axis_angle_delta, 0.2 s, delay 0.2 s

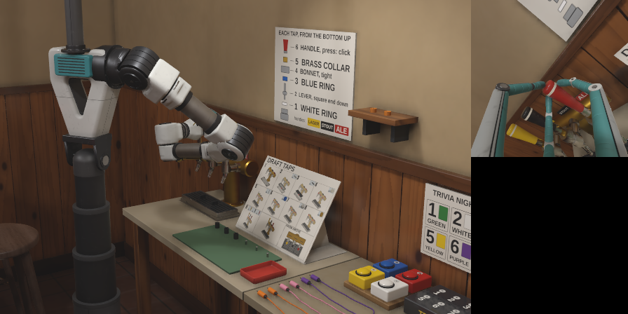R 598 -205 375, 94 -35 -3, -7 -9 -99, 29, tips 0 -16 197, 21 13 199, -20 10 199. Base. Camera -1596 -1310 882, 87 42 -25, 43 -90 0

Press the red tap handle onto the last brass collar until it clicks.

position: -1.8 0.6 -0.2; rotation: -0.81 -0.53 0.26 0.1; gripper: 3.6; thumb: 0.0 -0.5 0.0; index: 0.3 0.1 0.0; middle: -0.4 0.0 0.0
base: 0.0 0.0 0.0
